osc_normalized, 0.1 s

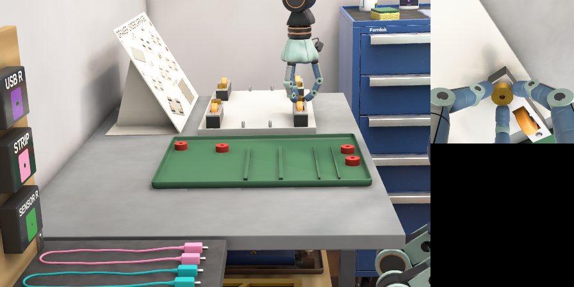R 364 -57 830, 1 0 -100, -52 86 0, 26, tips 0 -20 146, 18 11 146, -19 11 146. Base. Camera 217 1754 1238, 19 -94 -28, -98 -19 -4

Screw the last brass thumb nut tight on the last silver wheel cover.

[0.000, 0.000, 0.000, -0.012, -0.001, 0.262, 0.65, 0.000, 0.000, 0.000, 0.000, 0.000, 0.000, 0.000, 0.000, 0.000, 0.000, 0.000, 0.000]
